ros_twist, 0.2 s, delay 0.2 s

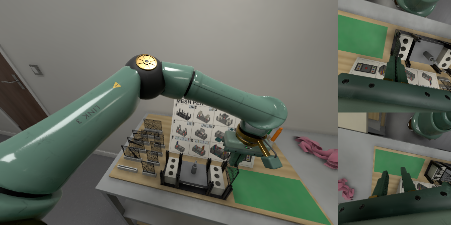R 434 -327 281, -1 0 -100, -58 81 0, 29. L 451 -83 182, 0 0 -100, -19 98 0, 2. Base. Camera 150 35 546, 76 33 -56, 39 -92 0

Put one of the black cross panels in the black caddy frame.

right_twist: {linear: {x: 0.000, y: 0.000, z: 0.000}, angular: {x: 0.00, y: 0.00, z: 0.00}}
right_gripper: {position: 0.029}
left_twist: {linear: {x: -0.001, y: -0.003, z: -0.137}, angular: {x: 0.00, y: 0.00, z: 0.00}}
left_gripper: {position: 0.000}
cmd_vel: {linear: {x: 0.000, y: 0.000}, angular: {z: 0.00}}
